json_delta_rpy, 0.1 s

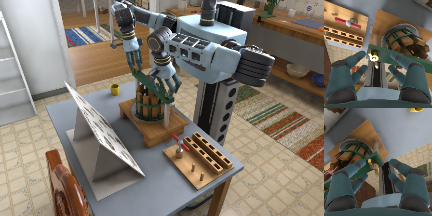R 337 -132 255, -18 12 -98, -52 -85 0, 51, tips 19 -34 131, 19 33 131, -19 33 131, -19 -33 131. L 343 119 255, -21 -6 -98, 30 -95 0, 51, tips 19 33 131, 19 -34 131, -19 -33 131, -19 33 131. Base. Camera 807 749 734, -47 -66 -59, -83 56 4

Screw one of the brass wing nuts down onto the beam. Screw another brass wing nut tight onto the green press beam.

{"right": {"position": {"x": 0.2, "y": 2.3, "z": -0.8}, "rotation": {"roll": -1.5, "pitch": -2.5, "yaw": 0.0}}, "left": {"position": {"x": -0.9, "y": 2.1, "z": -0.6}, "rotation": {"roll": 0.9, "pitch": -2.5, "yaw": 0.0}, "grip": 0.45}}
